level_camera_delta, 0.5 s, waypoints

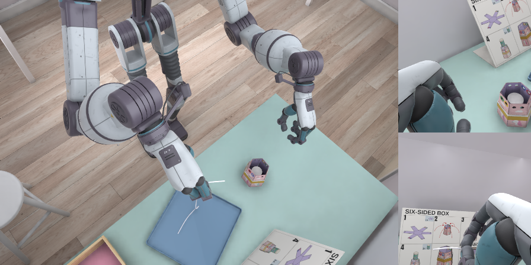R 49 718 244, 41 91 -5, 31 -19 -93, 0, tips 24 50 134, 29 64 135, 9 56 79. L 362 984 526, -27 95 -14, -50 -1 86, 6, tips 24 -40 133, 26 -77 135, 8 -54 93. Base. Camera 1932, 5 88 47, 100 -6 0

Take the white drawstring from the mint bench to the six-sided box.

R535609536512493501500t502514492i502487491m500500500 L478532451498518504499t500500500i500500500m500500500 B500500500
